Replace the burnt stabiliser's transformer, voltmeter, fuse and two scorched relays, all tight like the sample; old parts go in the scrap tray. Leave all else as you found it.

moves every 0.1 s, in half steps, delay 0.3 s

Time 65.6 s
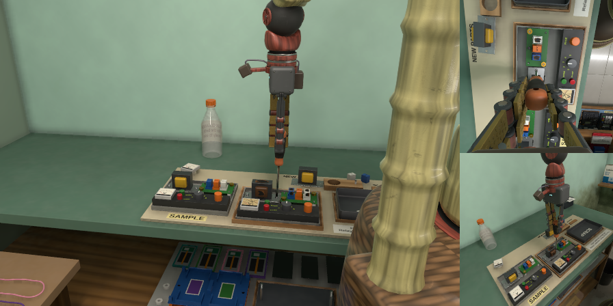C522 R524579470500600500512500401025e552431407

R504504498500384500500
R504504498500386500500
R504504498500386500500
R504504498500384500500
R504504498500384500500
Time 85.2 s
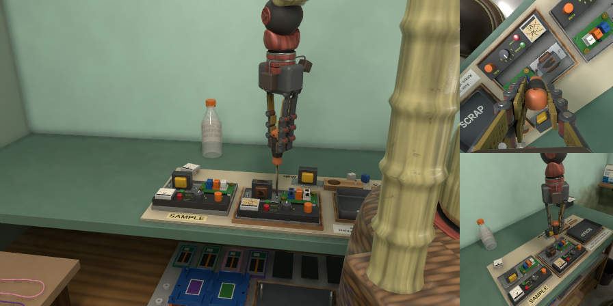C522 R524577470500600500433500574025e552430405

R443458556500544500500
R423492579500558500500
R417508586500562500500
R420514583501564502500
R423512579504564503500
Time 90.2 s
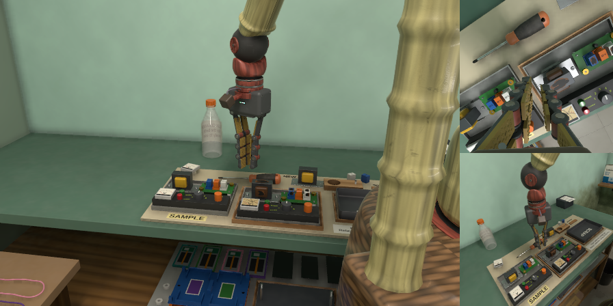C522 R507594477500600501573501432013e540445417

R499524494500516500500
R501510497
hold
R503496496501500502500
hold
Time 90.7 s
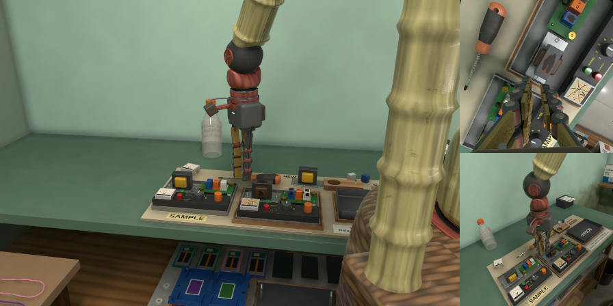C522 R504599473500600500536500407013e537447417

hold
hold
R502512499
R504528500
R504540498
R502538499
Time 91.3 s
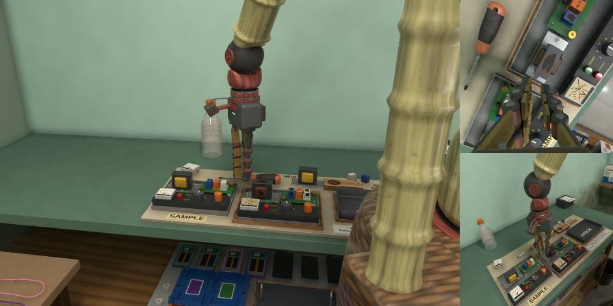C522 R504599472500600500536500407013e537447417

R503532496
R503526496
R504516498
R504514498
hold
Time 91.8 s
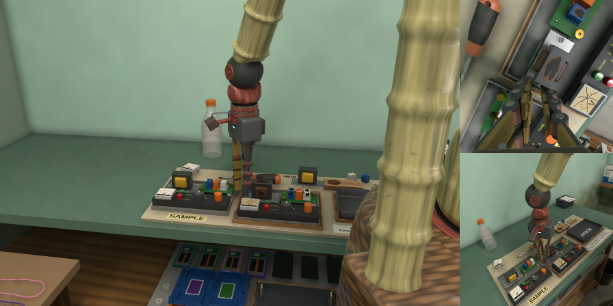C522 R504609473500600500536500407013e535454421

hold
R503502496500500500494
R503502496500500500487
hold
hold
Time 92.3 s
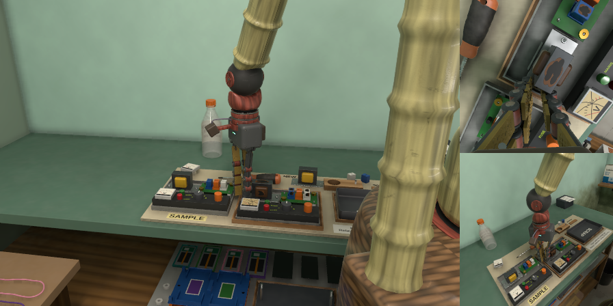C522 R504611473500600501536501407013e534455421

hold
hold
R502500499
R502500499
hold
hold
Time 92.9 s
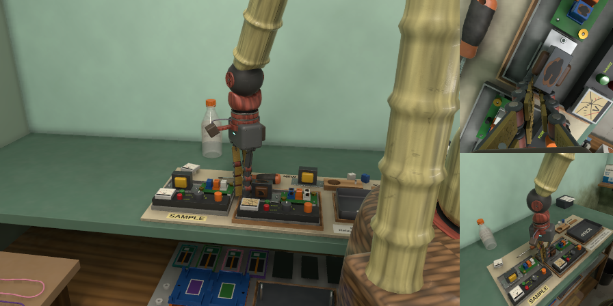C522 R504612472500600500536500407007e534455421

hold
hold
hold
hold
R502494499
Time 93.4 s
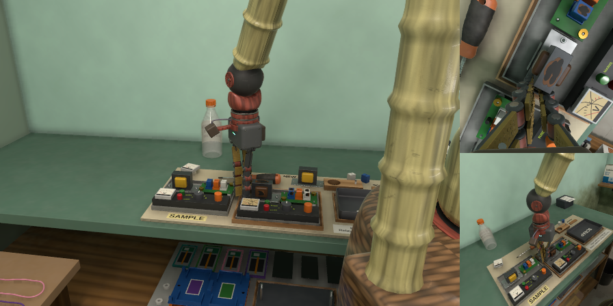C522 R504612472500600500536500407006e534455421

R502490499
hold
hold
hold
hold
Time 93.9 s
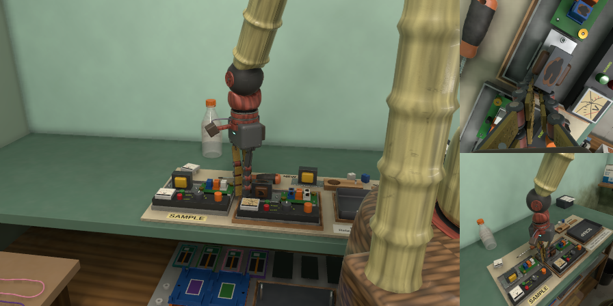C522 R504611472500600500536500407006e534455421

R502482499
R502466499
R502440499
R509426500
R529424519
R555440540499502498500
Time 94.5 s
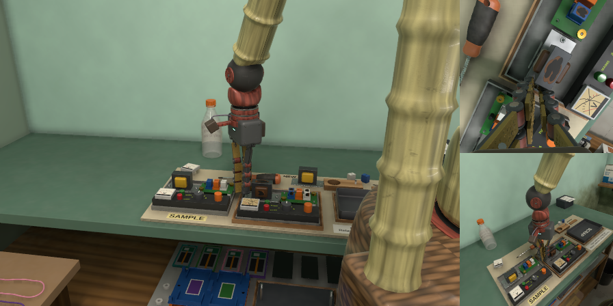C522 R504607473500600501536501407006e536451419

R577468558497504499500
R587492565498506501500
R590504568500506500500
R588504567
R583514562502504499500
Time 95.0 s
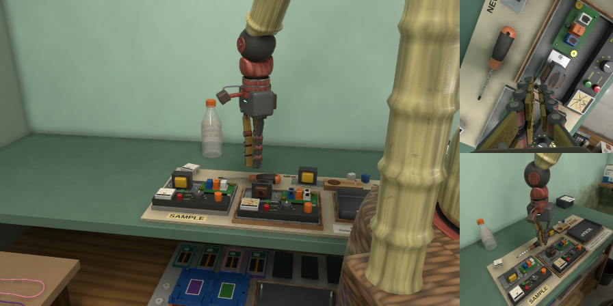C522 R513594480500600500535500406006e543444418

R575524555502504499500
R552536535
R527536518
R508526503
R502508499
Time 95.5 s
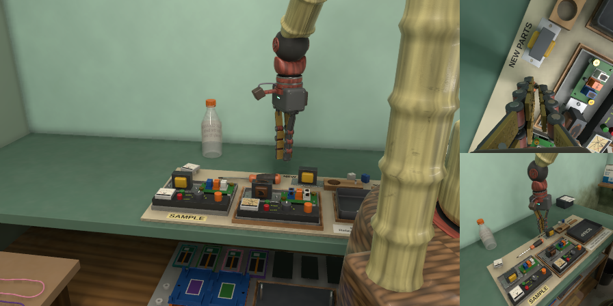C522 R534597496499600499531500405006e554450428

R501498497
hold
hold
hold
hold
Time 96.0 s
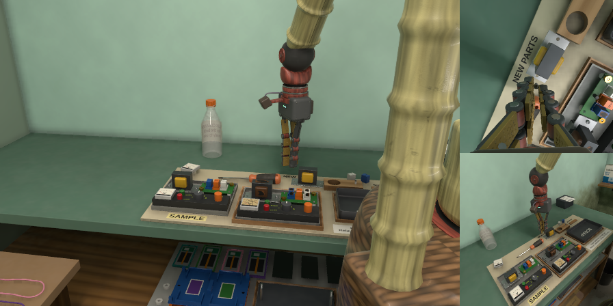C522 R537603499500600500531500405006e555455431

hold
R504516498500502500500
R504534498500504500500
R505546497
R504538500
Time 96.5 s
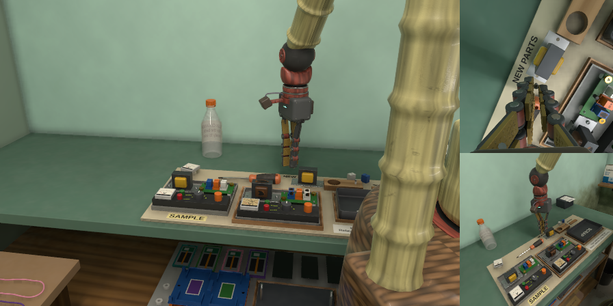C522 R537603499500600500531500405006e555455432

R504524498
R503512496502500499510
R503502496500500500507
R502500495500500500500
hold
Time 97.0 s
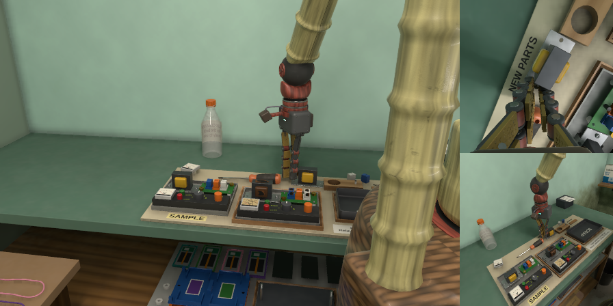C522 R537613499500600500529500404006e554461435

R502498499
hold
R504496498
hold
hold
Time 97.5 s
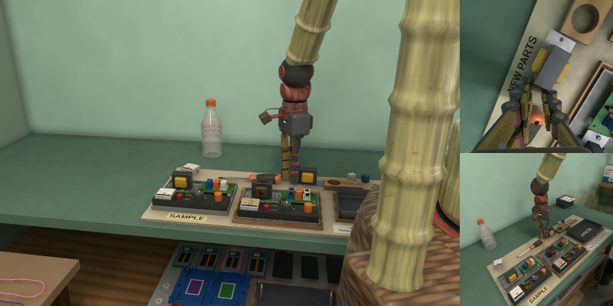C522 R537613499500600500529500404013e554462435

hold
hold
R502472499
R501444497500498500500
R497410495501484502500
R493400486500466500500
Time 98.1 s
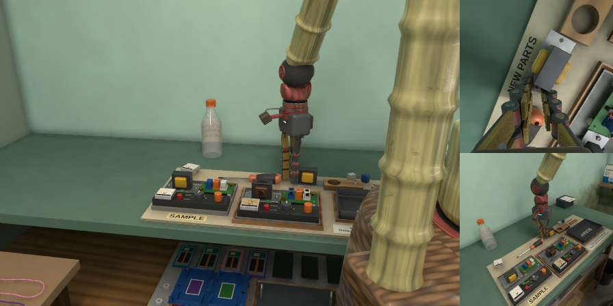C522 R537612499500600500529500404013e554461435

R483414475500434500500
R472446465498404501539
R467474458497388499500
R467486458497384499500
R468488460500384500500
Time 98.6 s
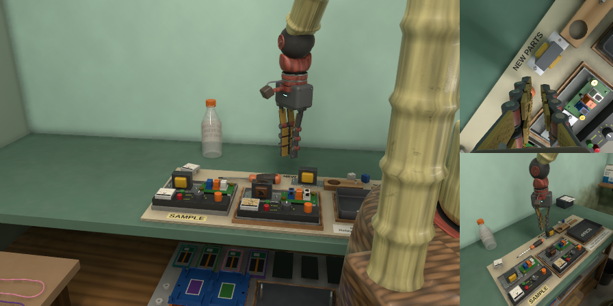C522 R535594495500600501558501418013e555448427

R470488457498384501500
R470486457498384501500
R468488456498384501500
R467488458500384500500
R467490458500384500500
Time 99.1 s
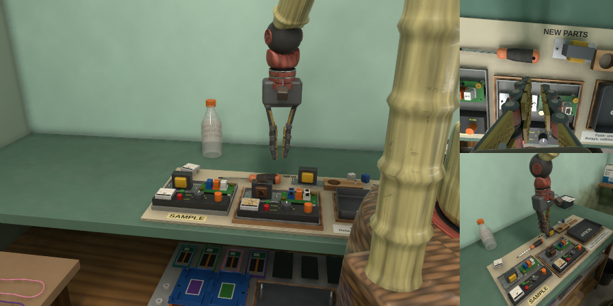C522 R526591485500600500600500504013e551443420

R469494459498384501500
R471502458498390501500
R478518468498416501500
R488528479500446500500
R497524490500474500500
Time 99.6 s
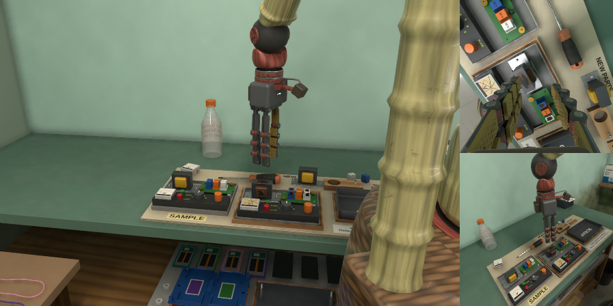C522 R518589475500600500550500587049e547439414

R500510496501490502500
hold
hold
hold
hold
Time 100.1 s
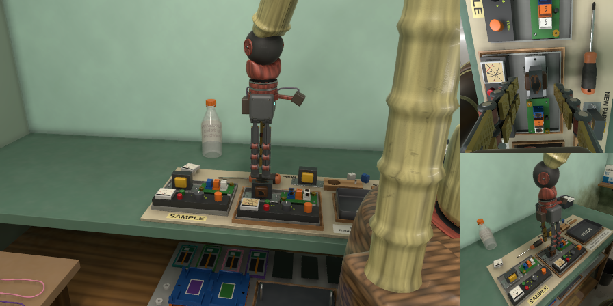C522 R515594472500600501517499598052e544441414

R502512499
R504528498
R505542497
R504544498500500500500
R503540496
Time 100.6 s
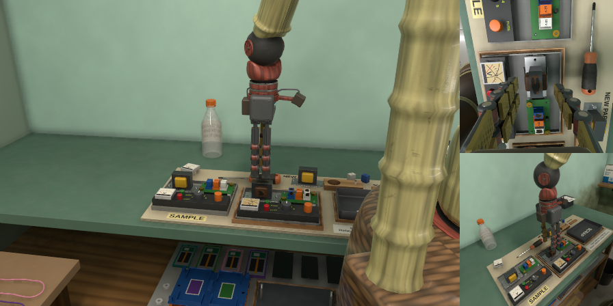C522 R515597471500600500518500598052e543443416

R501532497
R502516499
hold
hold
R503496496500500500477
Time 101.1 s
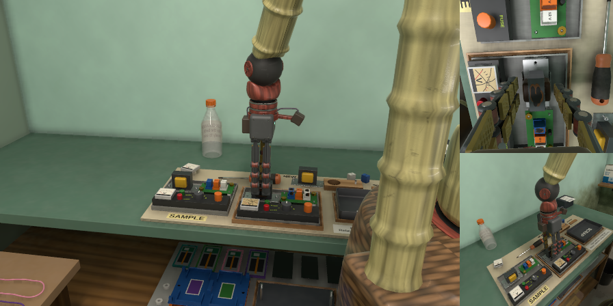C522 R515607471500600500518500598052e541450420

hold
hold
hold
hold
hold
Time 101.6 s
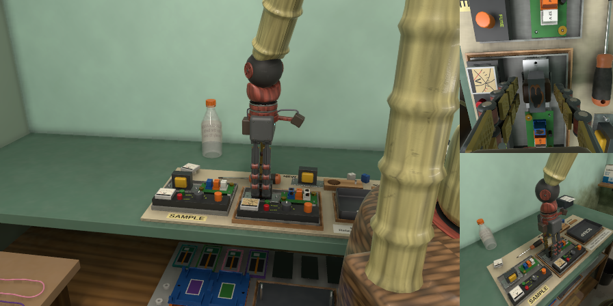C522 R515607471500600500518500598049e541449420

hold
hold
hold
hold
hold
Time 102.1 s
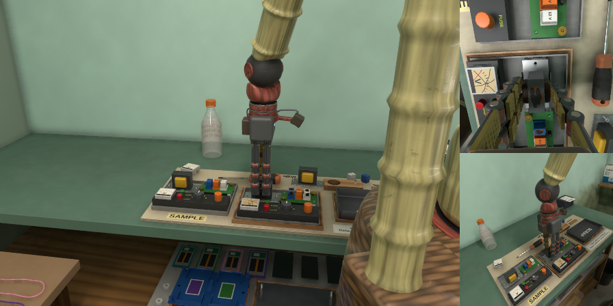C522 R515607471500600500518500598040e541449420

hold
R502490499
R502484499
hold
R502486499
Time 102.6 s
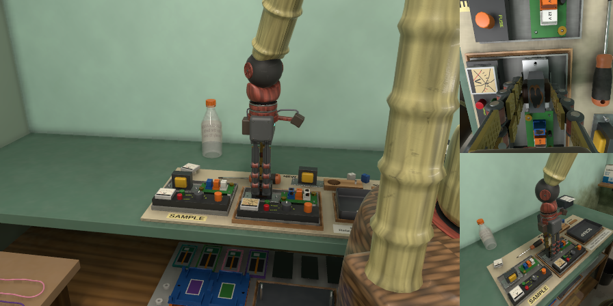C522 R515607471500600500518500598039e541449420

hold
hold
hold
R502468499
R505446497500504500500
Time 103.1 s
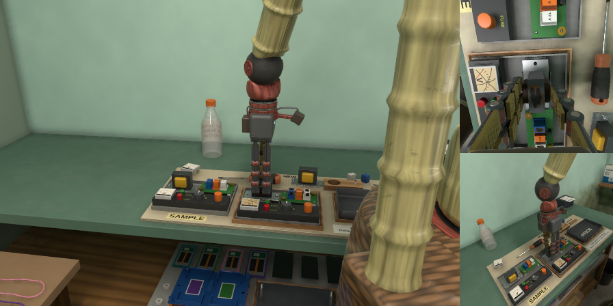C522 R515605471500600500518500598039e541448419

R522424496501526502500
R548428490500552500500
R574450487500580500500
R591480485500598500500
R596502483498610501500
R595502485500612500500
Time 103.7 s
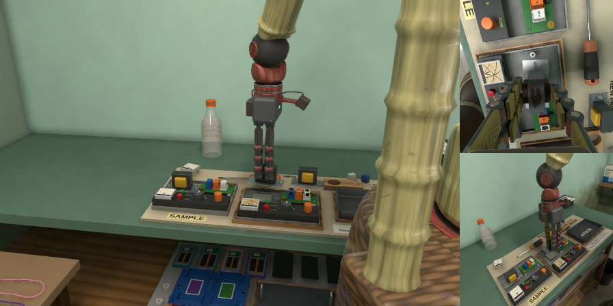C522 R521592471500600501540499592039e549438413

R594500484499612498500
R595500481499610498500
R597500480499610498500
R596500483499610498500
R596502483499612498500
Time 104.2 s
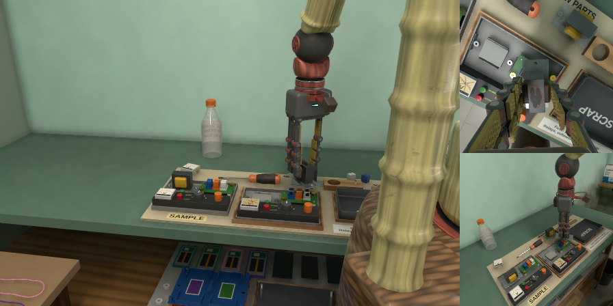C522 R542593468499600500595501530039e558436412

R597502484499612498500
R596500483501610497500
R596500483501610497500
R594502484499610498500
R590506483500606500500
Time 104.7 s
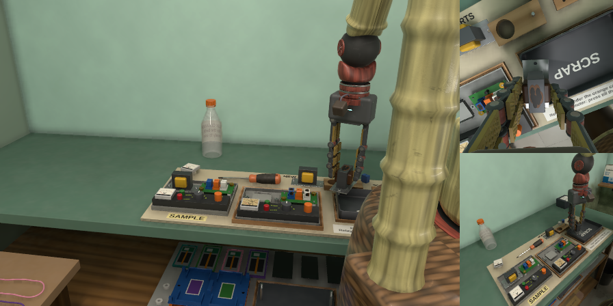C522 R568595464499600500572500431039e574435412

R574514487499588498500
R554524487499564498500
R530530492499536498500
R513530496501516497500
R502518499502506499500
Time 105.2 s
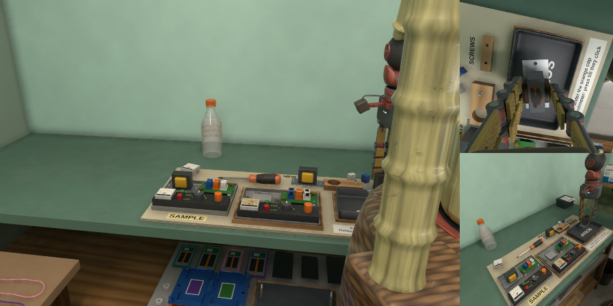C522 R589598460499600500495500400039e585437413

R499506498
hold
hold
hold
hold
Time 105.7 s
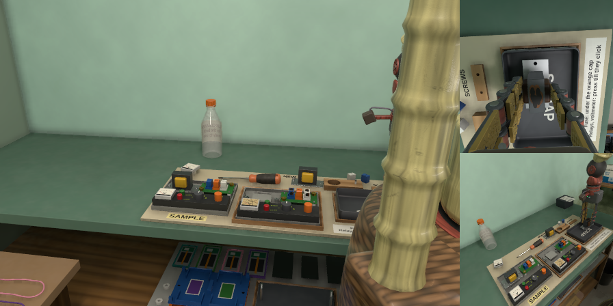C522 R592605460500600500482500402039e587440416

hold
hold
R496494497
hold
R496494497
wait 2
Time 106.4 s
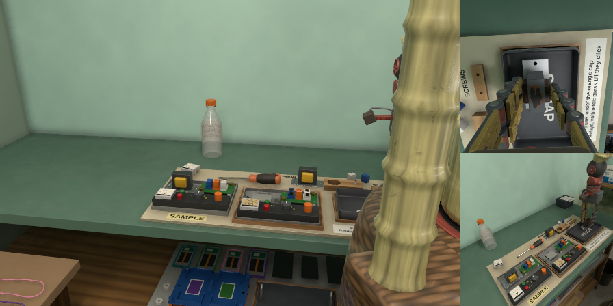C522 R592605460499600500482500402039e587441416

hold
R499498498
R499502498
R498506496
R501506497
R500504496
R500502496
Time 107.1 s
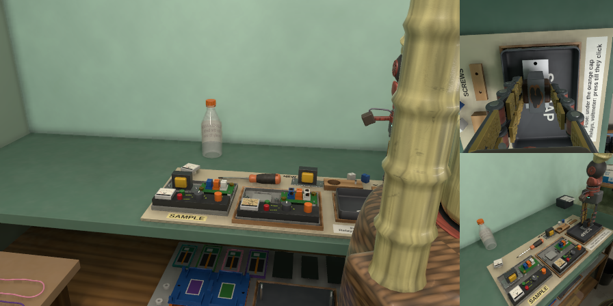C522 R592606460499600500482500402039e587442417

R498504496
R499508498500500500510
R499504498500500500509
hold
hold
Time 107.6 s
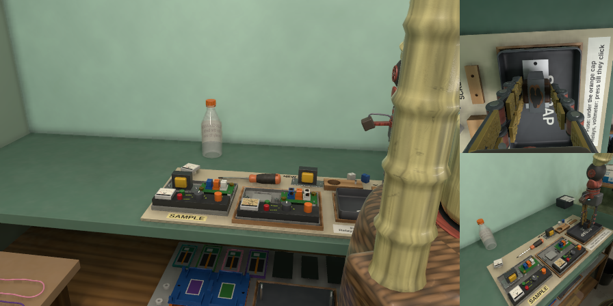C522 R592609460499600500482500402039e587444418

hold
hold
hold
hold
hold
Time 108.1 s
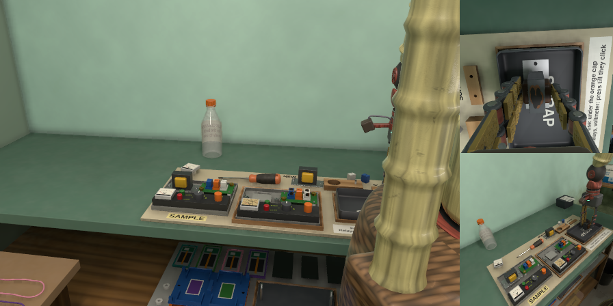C522 R592609460499600500482500402047e587444419

hold
hold
R500472500
R495446503
R476424520502502499500
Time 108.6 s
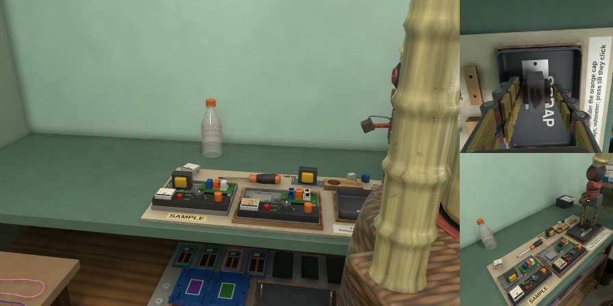C522 R592609460499600500482500402048e587444419

R453424536499502498504
R431442560499502498500
R415468572500504500500
R410486576500504500500
R411488578501504502500
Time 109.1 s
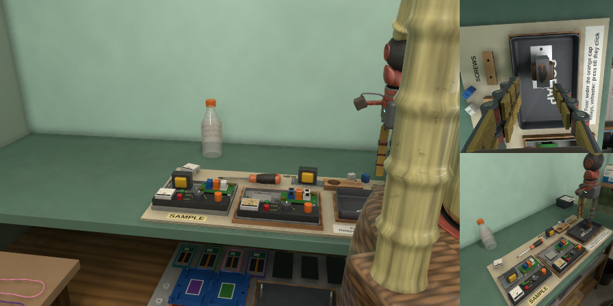C522 R584594467500600500481500402048e581435413

R412486576501504502500
R413486573501506502500
R414490575
R418498570501504502500
R440516551
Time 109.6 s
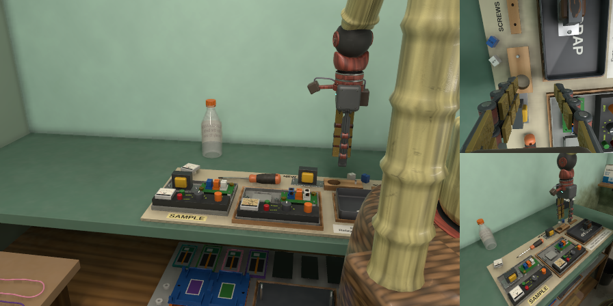C522 R561592486501600500477500403052e569440421

R467528529501502502500
R490524507
R501508502
hold
hold
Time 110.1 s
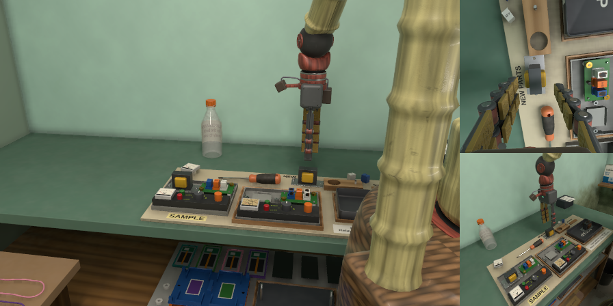C522 R547596498501600499475499403052e561448428

hold
hold
hold
hold
R505496497
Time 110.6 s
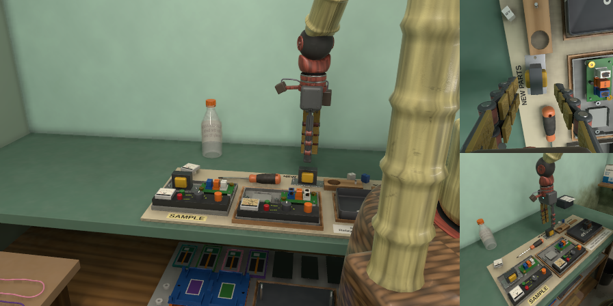C522 R548596497500600500475500403052e561449428

hold
hold
hold
R503514496
R503532496500498500500
R503548496
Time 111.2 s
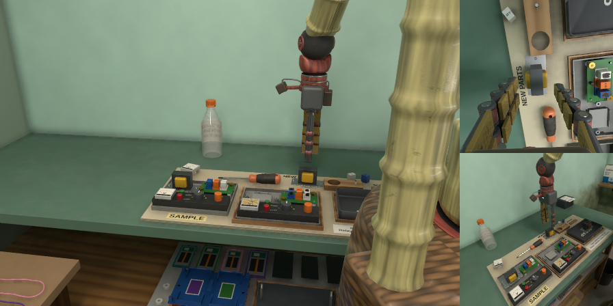C522 R548596497500600500475500403052e562448428

R503548501
R502544499
R503536496
R501520497
hold
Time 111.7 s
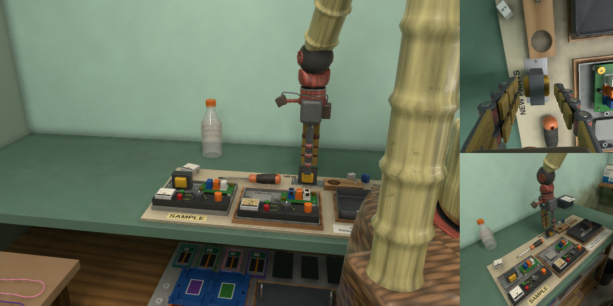C522 R548606498500600499476499403052e561454432

R502496499
R504496498500500500477
hold
R502496499
hold
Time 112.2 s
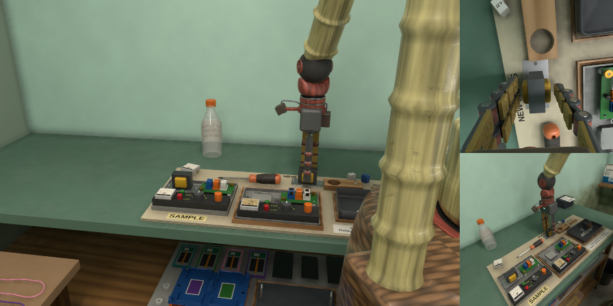C522 R548610497500600500476500403052e561458434

hold
hold
hold
hold
hold
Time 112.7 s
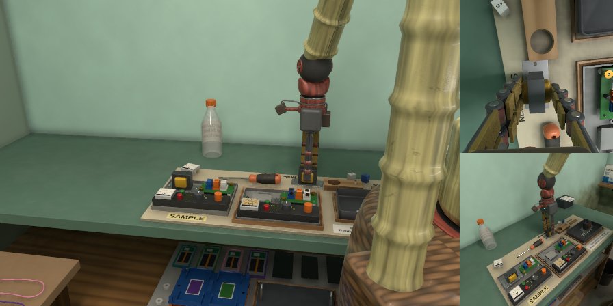C522 R548610497500600499476499403040e561458434

hold
hold
hold
R501490497
R501482497
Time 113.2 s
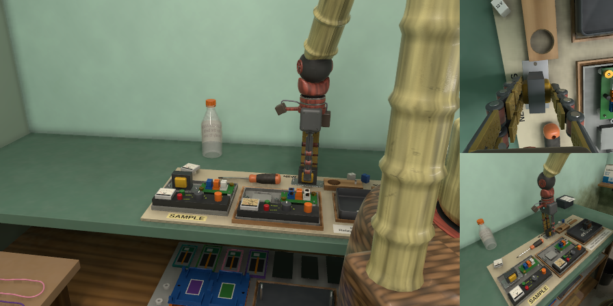C522 R548610497500600499476499403039e561458434

R502470499
R501460497503494501500
R493446490503472501500
R482442482500446500500
R471450476498418501500
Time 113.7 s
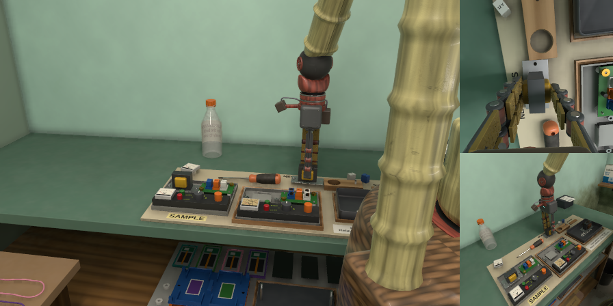C522 R548606497500600500477500403039e561455432

R465470473498402501500
R462482472500394500500
R463484469500392500500
R462482467500390500500
R465482468498392501500
